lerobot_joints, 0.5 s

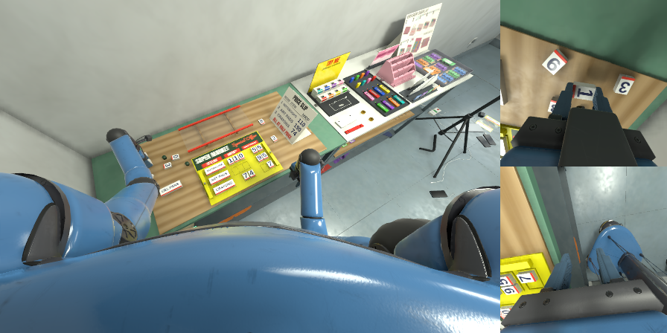R joints 0 -4 109 0 -106 -121, 410 -215 889, 0 0 -100, -86 -51 0, 47. L joints 40 32 57 0 -89 88, 496 565 875, 0 0 -100, 79 61 0, 39. Torso joints 762. Base. Camera 93 3 1667, 44 1 -90, 3 -100 0
{"right_j1.pos": -0.1, "right_j2.pos": -3.7, "right_j3.pos": 109.4, "right_j4.pos": 0.0, "right_j5.pos": -105.5, "right_j6.pos": -120.6, "right_grip.pos": 50, "left_j1.pos": 40.0, "left_j2.pos": 32.2, "left_j3.pos": 57.3, "left_j4.pos": 0.0, "left_j5.pos": -89.2, "left_j6.pos": 87.6, "left_grip.pos": 41, "t1.pos": 762.0, "forward.pos": 0.0, "left.pos": 0.0, "turn_left.pos": 0.0}

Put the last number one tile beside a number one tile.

{"right_j1.pos": -0.1, "right_j2.pos": -3.7, "right_j3.pos": 109.4, "right_j4.pos": 0.0, "right_j5.pos": -105.5, "right_j6.pos": -120.6, "right_grip.pos": 50, "left_j1.pos": 28.4, "left_j2.pos": 18.1, "left_j3.pos": 82.5, "left_j4.pos": 0.0, "left_j5.pos": -100.5, "left_j6.pos": 97.5, "left_grip.pos": 32, "t1.pos": 762.0, "forward.pos": -0.1, "left.pos": 0.1, "turn_left.pos": 0.0}
